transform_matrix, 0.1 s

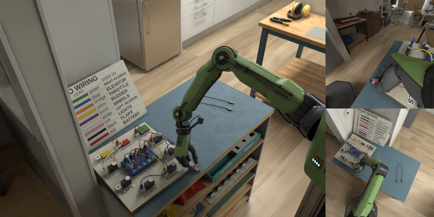R 399 -345 913, -36 35 -87, 83 55 -12, 8, tips 15 30 124, 16 63 126, 6 44 74, -10 40 66. Base. Camera 779 379 1941, -25 -71 -66, -93 37 -4
matrix: -0.433 0.828 -0.357 0.399 0.761 0.548 0.347 -0.345 0.483 -0.122 -0.867 0.913; gripper: 0.008; thumb: 0.015 0.030 0.124; index: 0.016 0.063 0.126; middle: 0.006 0.044 0.074; ring: -0.010 0.040 0.066
base: 0.000 0.000 0.000

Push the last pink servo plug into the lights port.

matrix: -0.425 0.839 -0.340 0.397 0.782 0.530 0.328 -0.342 0.456 -0.127 -0.881 0.901; index: 0.016 0.063 0.125
